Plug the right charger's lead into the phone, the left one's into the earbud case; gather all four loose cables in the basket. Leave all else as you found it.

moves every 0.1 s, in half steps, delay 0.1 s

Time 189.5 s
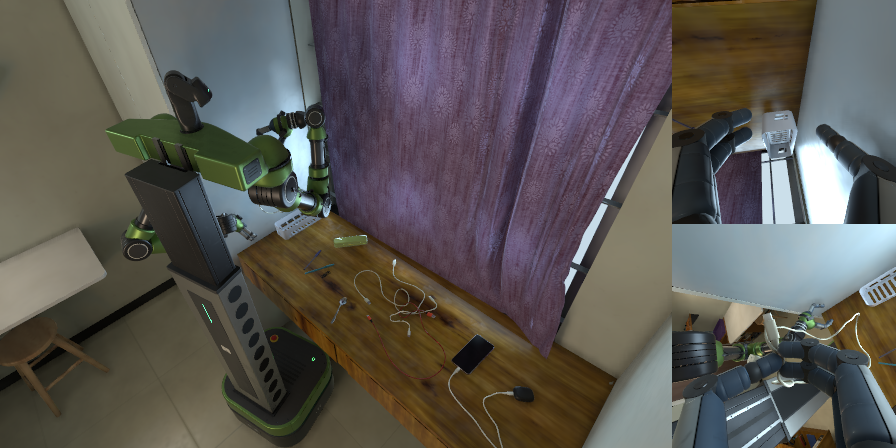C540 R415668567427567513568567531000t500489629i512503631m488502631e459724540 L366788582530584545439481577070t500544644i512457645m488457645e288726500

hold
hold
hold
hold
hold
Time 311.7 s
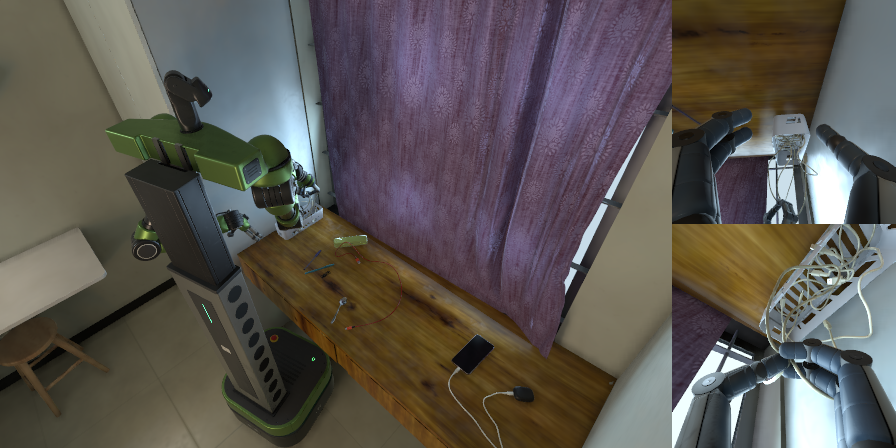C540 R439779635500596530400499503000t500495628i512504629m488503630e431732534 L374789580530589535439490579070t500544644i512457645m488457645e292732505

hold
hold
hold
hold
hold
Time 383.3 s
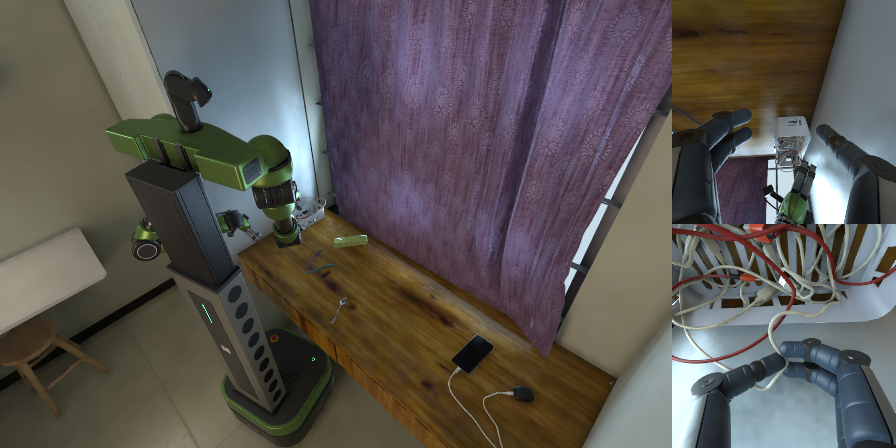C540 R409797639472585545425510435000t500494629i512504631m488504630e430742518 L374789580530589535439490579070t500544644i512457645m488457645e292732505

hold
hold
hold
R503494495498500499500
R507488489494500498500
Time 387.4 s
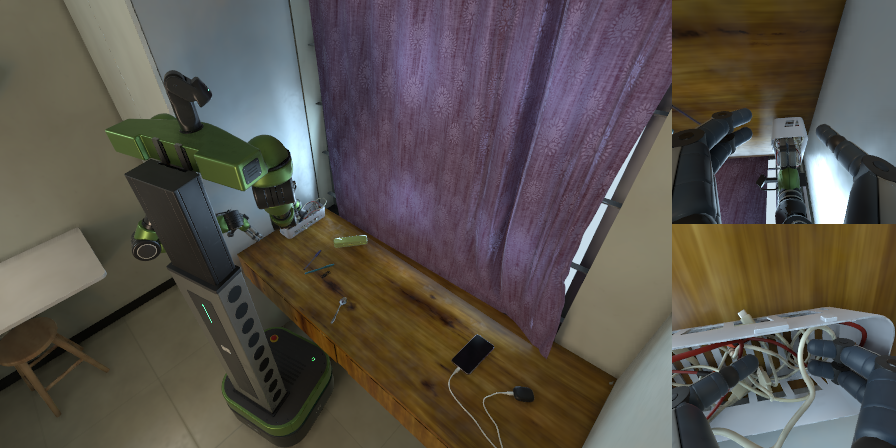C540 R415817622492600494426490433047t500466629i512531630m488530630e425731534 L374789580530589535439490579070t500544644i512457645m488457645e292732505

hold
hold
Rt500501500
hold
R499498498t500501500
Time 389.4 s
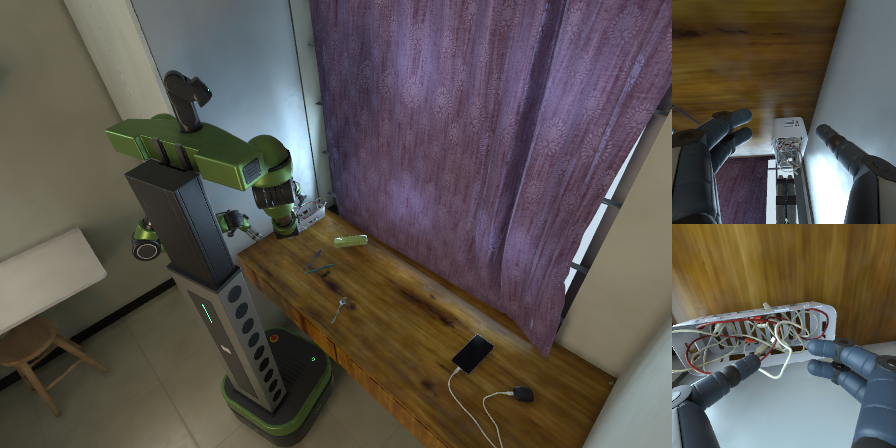C540 R420789623493600500427495432045t500468629i512531630m488530630e428737526 L374789580530589535439490579070t500544644i512457645m488457645e292732505

R539456508511500499500
R528468505509500498500
R518480503
hold
R504494499502500501500
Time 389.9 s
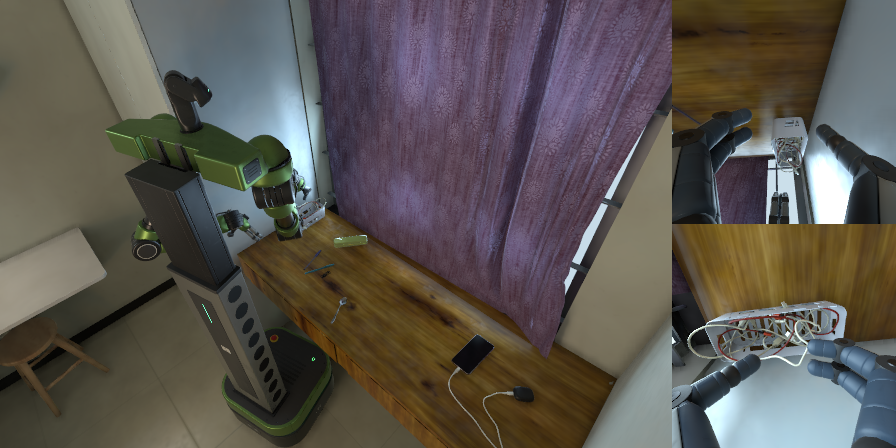C540 R426782625493600506427500432045t500468629i512531630m488530630e431739525 L374789580530589535439490579070t500544644i512457645m488457645e292732505

hold
R501498496
hold
Rt500504500i500496500m500496500
R505496503502502499500t500505500i500495500m500495500
R513494512504504499500t500505500i500495500m500495500
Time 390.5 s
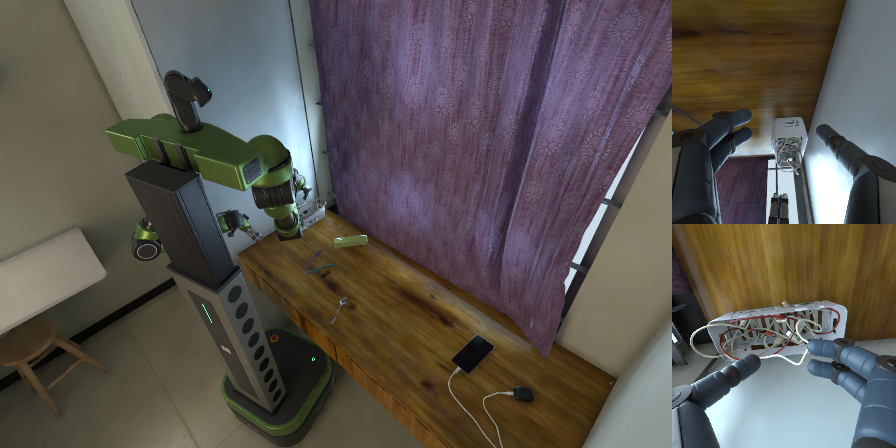C540 R427781625493600507427500432044t500469629i512530631m488530630e431739524 L374789580530589535439490579070t500544644i512457645m488457645e292732505

R526490526509508498500t500505500i500495500m500495500
R541486542513512499500t500505500i500495500m500495500
R556480556519516499500t500501500i500499500m500499500
R567476567521520497500t500504498i500497499m500497499
R570474572523522498500t500502499i500499500m500499500
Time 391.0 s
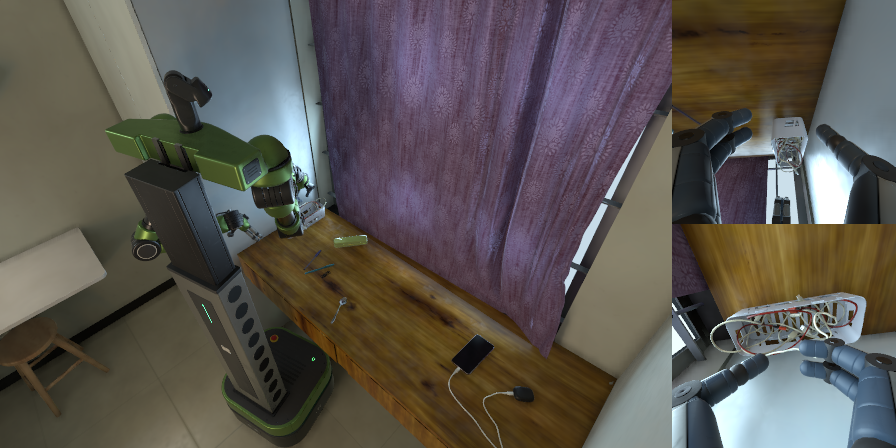C540 R433779631495599514423505437029t500476629i512523630m488523630e432737528 L374789580530589535439490579070t500544644i512457645m488457645e292732505

R573474577525522498500t500506498i500496499m500496499
R573474577527522499500t500499501i500500501m500501500
R573474577527522499500t500502500i500497500m500498500
R567476569525520500500t500498502i500500501m500500501
R557480558520518501500m500500501
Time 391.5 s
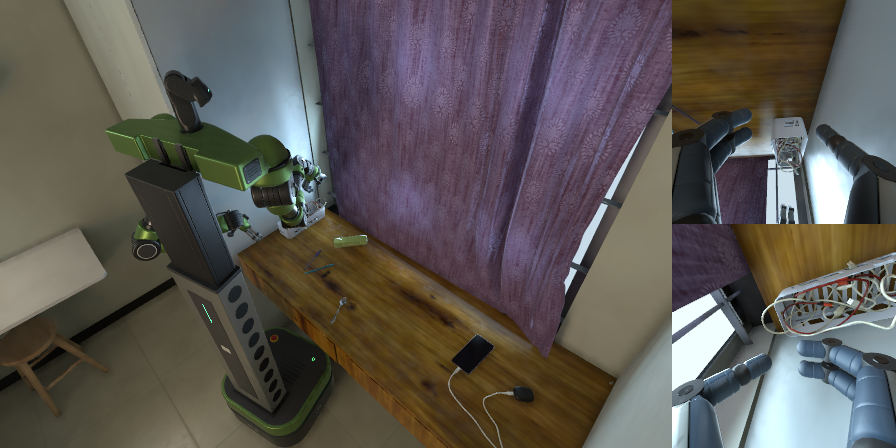C540 R447775648499595531414515451024t500479628i512521630m488521630e436731536 L374789580530589535439490579070t500544644i512457645m488457645e292732505

R543484542516512502500t500498501i500501500
R530488529512508501500
R517492515
hold
hold
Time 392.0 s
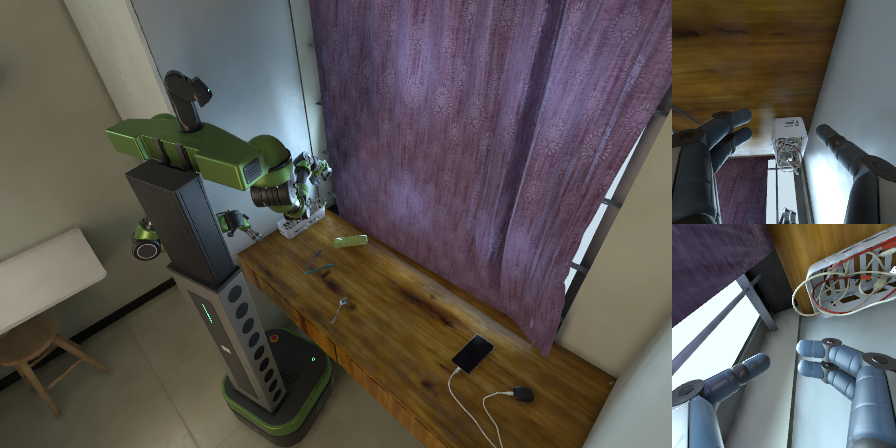C540 R456772657501591541410519461026t500478630i512521630m488521631e439726541 L374789580530589535439490579070t500544644i512457645m488457645e292732505

hold
R501500496
R501508496e499508502 L501508498e502510501
R501524496e499522502 L501524496e502526501
R501542498e499538502 L501542496e502542501
R501558498e499548502 L501558498e502552501
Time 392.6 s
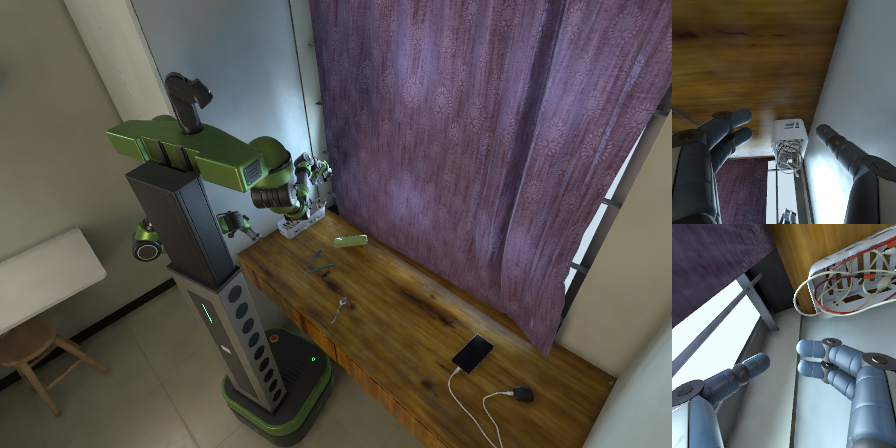C540 R456774658502591541410519461026t500478630i512521630m488521631e439727541 L374792580530589535439490579070t500544644i512457645m488457645e292733505

R501562498e499552502 L501562498e502556501
R501560498e499554502 L501562498e502556501
R501556496e499554502 L501556496e502556501
R501550496e499554502 L501552496e502556501
R501550496e499554502 L501552498e502556501
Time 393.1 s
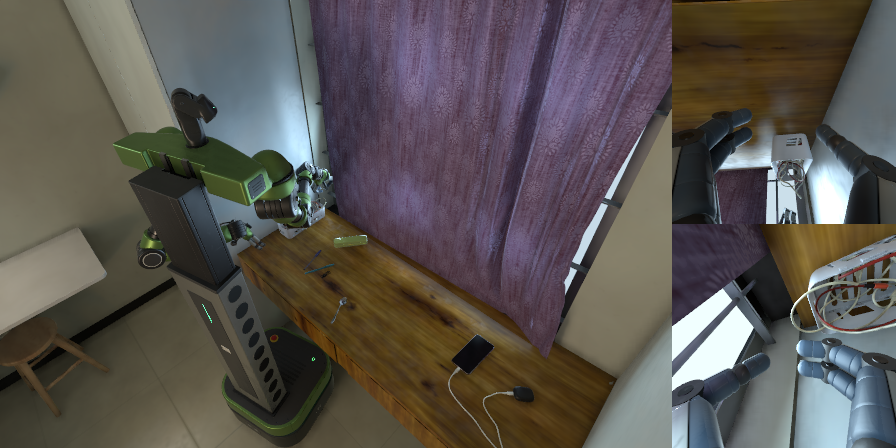C540 R456787658502591541410519461026t500478630i512521630m488521631e439738541 L374804580530589535439490579070t500544644i512457645m488457645e292744505

R501544498e499552502 L501546498e502556499
R501534498e499546502 L501534498e501548498
hold
hold
hold
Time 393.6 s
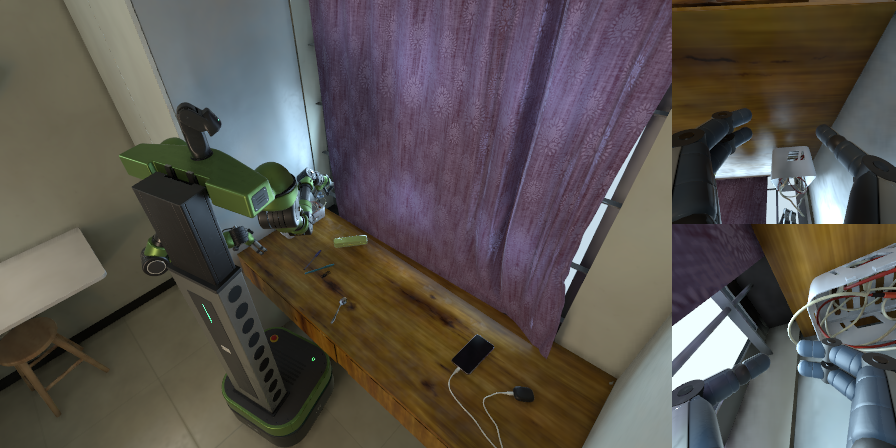C540 R456794658502591541410519461026t500478630i512521630m488521631e439748541 L374812580530589535439490579070t500544644i512457645m488457645e292754505

hold
R501504496498500501500
R501512498
R502522499495500505500
R502532499494500507500
R502540501494500509500
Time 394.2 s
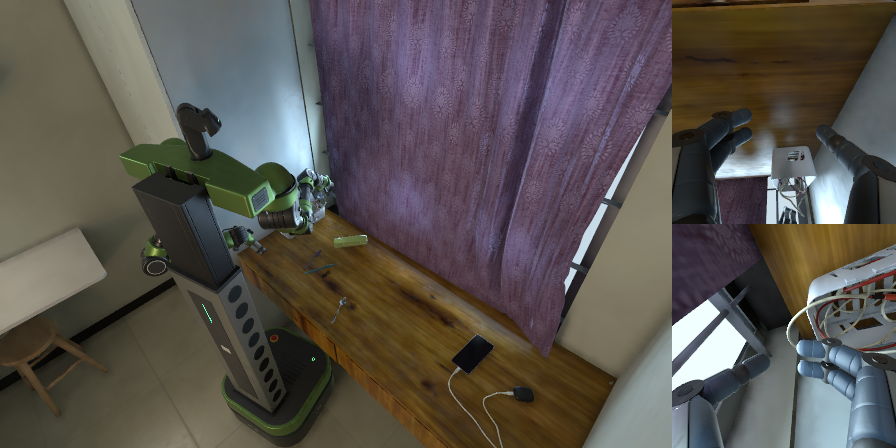C540 R456796658501592540410518461026t500478630i512521630m488521631e439748542 L374812580530589535439490579070t500544644i512457645m488457645e292755505

R501542504494500507500
R500538506
R499532504497500503500
R499520504
R499514502
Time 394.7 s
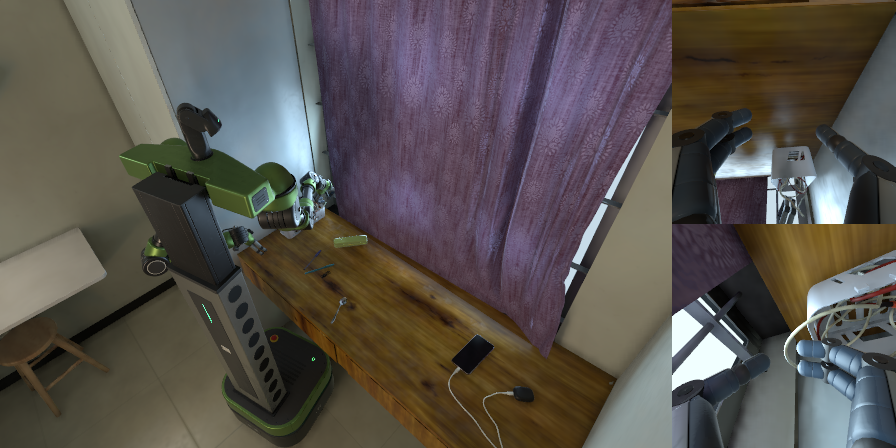C540 R456804659497593536409512460026t500478630i512521630m488521631e440744546 L374812580530589535439490579070t500544644i512457645m488457645e292755505

hold
hold
hold
hold
Rt500505500i500495500m500495500
hold
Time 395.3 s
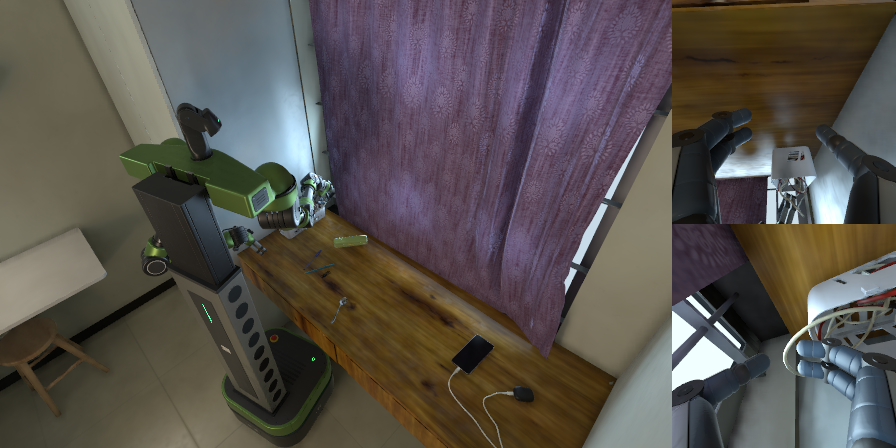C540 R456806659496593536409512460025t500478630i512521630m488521631e440743547 L374812580530589535439490579070t500544644i512457645m488457645e292754505

Rt500505500i500495500m500495500
Rt500505500i500495500m500495500
Rt500505500i500495500m500495500
Rt500505500i500495500m500495500
Rt500505500i500495500m500495500
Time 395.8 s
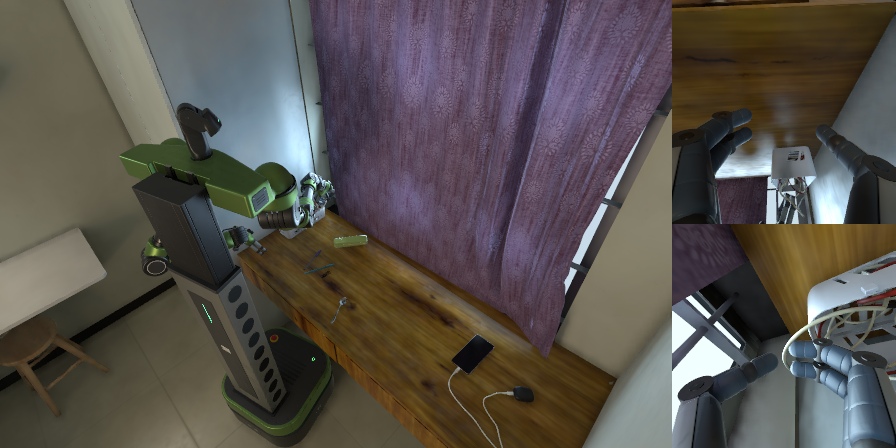C540 R456806659496593536409512460009t500486630i512513631m488513631e440743547 L374812580530589535439490579070t500544644i512457645m488457645e292754505

Rt500505500i500495500m500495500
Rt500505500i500495500m500495500
Rt500506500i500495500m500494500
Rt500506499i500494499m500494499
Rt500502499m500493499
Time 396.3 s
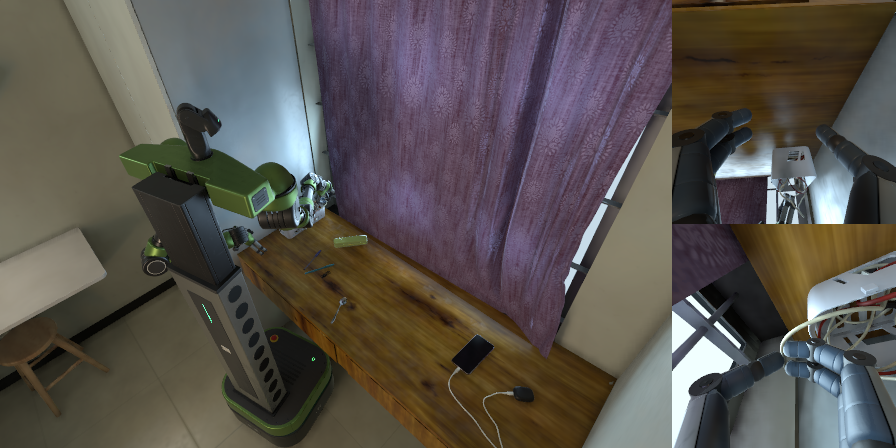C540 R456806659496593536409512460000t500492631i512507632m488507632e440743547 L374812580530589535439490579070t500544644i512457645m488457645e292755505

Ri500496499m500496498
Rt500507495i500496497m500495496
Rt500511493i500493496m500493495
Rt500514491i500491494m500491494
hold
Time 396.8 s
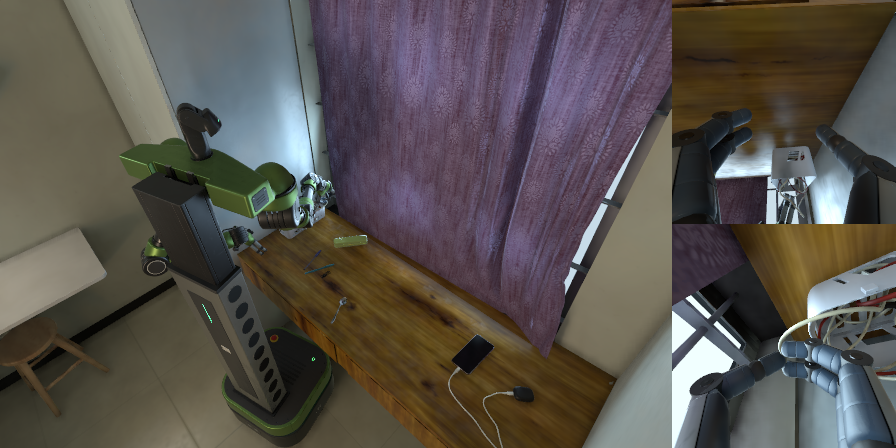C540 R456806659496593536409512460000t500493630i512506631m488505631e440743547 L374812580530589535439490579070t500544644i512457645m488457645e292755505

Rt500512492
hold
hold
R497494495501498498500
R492490490502496494500
R482486483501494490500
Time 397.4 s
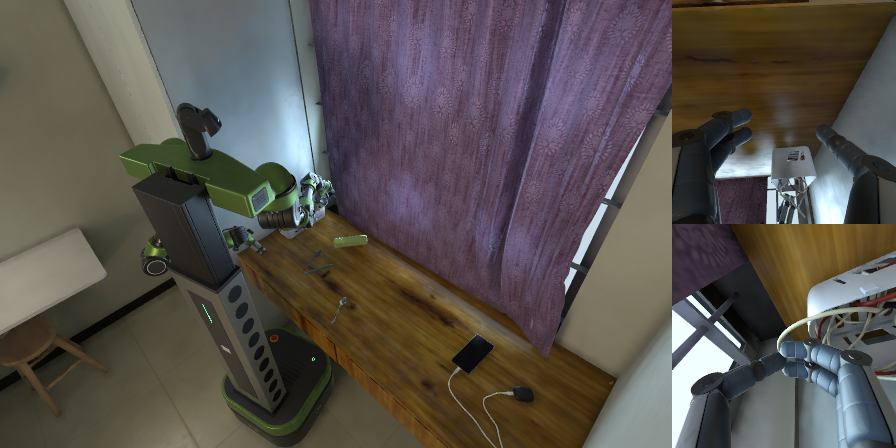C540 R456806659497593536409512460000t500494630i512505631m488505631e440743547 L374812580530589535439490579070t500544644i512457645m488457645e292755505

R472484474500490484500
R461484467499488479500
R452488461501486473500
R449498458501484471500
R449510458500482469500
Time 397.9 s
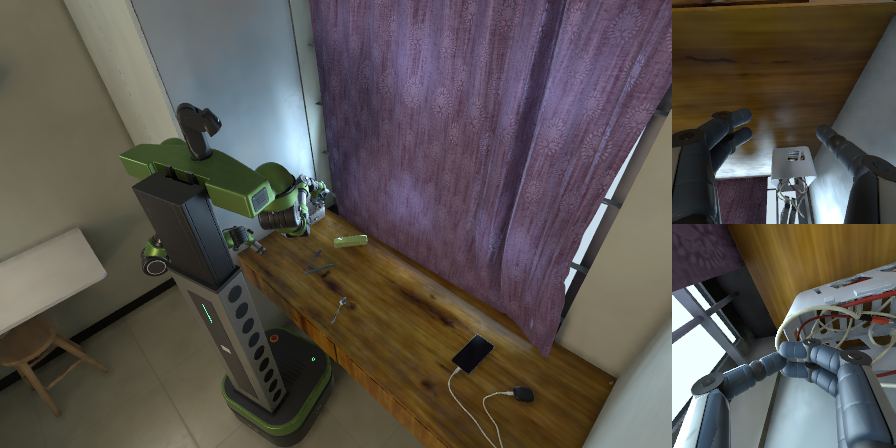C540 R449803654506593536415524453000t500494630i512504631m488505631e436750540 L374812580530589535439490579070t500544644i512457645m488457645e292754505

R452520461498482468500
R457530466497484470500i500494496
R467540475496486474500
R477544484497488479500
R492544492498492485500
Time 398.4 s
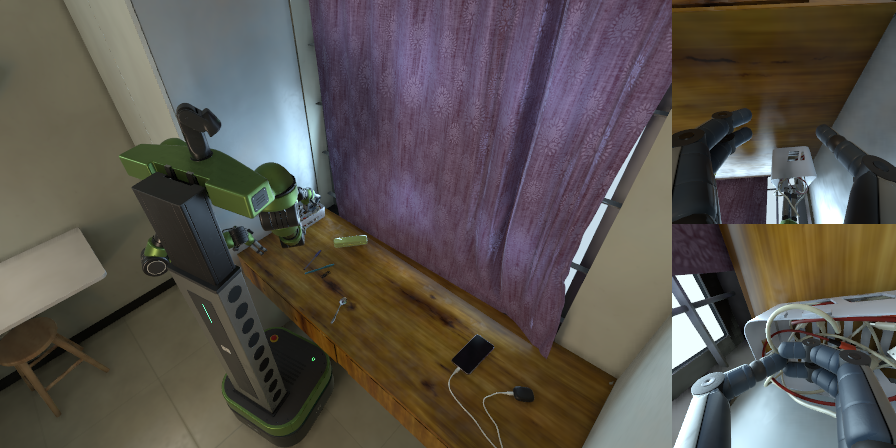C540 R441808647521591536428540443000t500494630i512504630m488505631e430756532 L374812580530589535439490579070t500544644i512457645m488457645e292755505

R499538498500494492500
R504528501
R504518501501498498500
hold
hold
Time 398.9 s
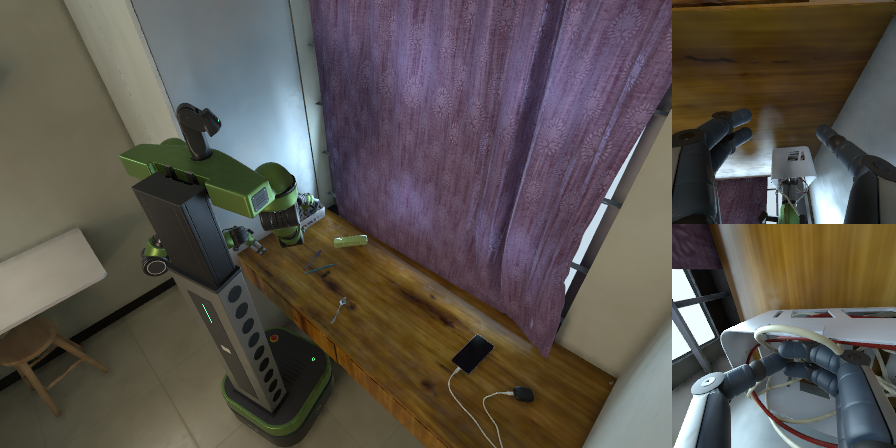C540 R440815647525590536432543441000t500494630i512504630m488505631e429755533 L374812580530589535439490579070t500544644i512457645m488457645e292755505

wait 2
Rt500509493i500496496m500493495
Rt500500497i500503499m500501498
Rt500491499i500511500m500509499
Rt500487500i500514501m500512500
Rt500487501i500514502m500512501
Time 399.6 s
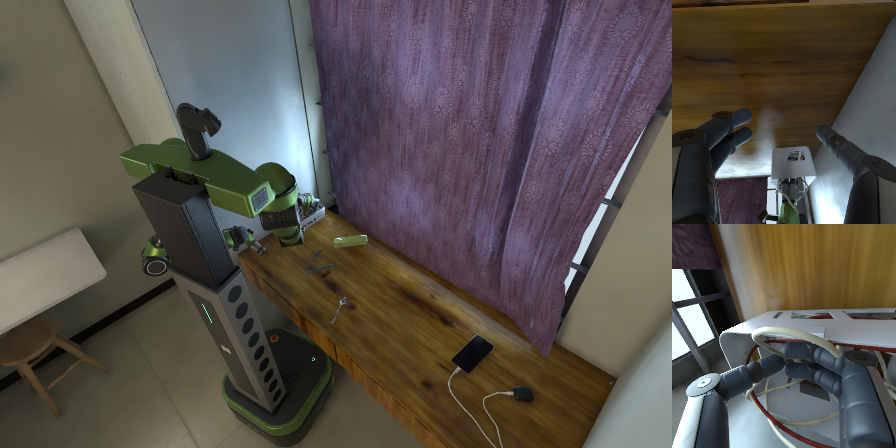C540 R440816647525590536432543440003t500489628i512510629m488510630e429755533 L374812580530589535439490579070t500544644i512457645m488457645e292755505

Rt500493501i500506501m500506501
Rt500498500
hold
Rt500501500
hold
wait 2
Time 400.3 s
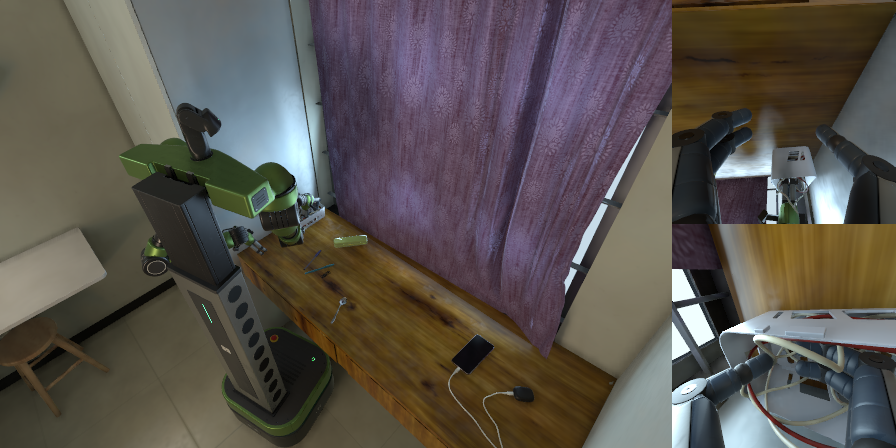C540 R440816647525590536432543440020t500481629i512518631m488518631e429755533 L374812580530589535439490579070t500544644i512457645m488457645e292755505

R502496499
R502490501
R504486501
R504478501
R504474501
R504466499
R502458499
